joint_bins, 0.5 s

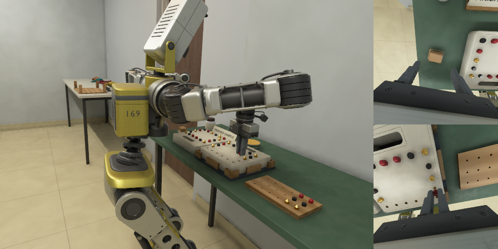R joints 108 41 -110 125 -83 76 -110, 339 -128 86, 0 0 -100, 19 -98 0, 11. L joints 78 99 -75 119 93 -92 21, 303 436 109, 0 0 -100, 0 -100 0, 76. Torso joints 351. Base. Camera -187 -879 429, 35 90 -27, 93 -35 5

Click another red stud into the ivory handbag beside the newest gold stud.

124 124 119 128 119 119 132 0 128 128 128 128 128 128 128 176 128 128 128 128
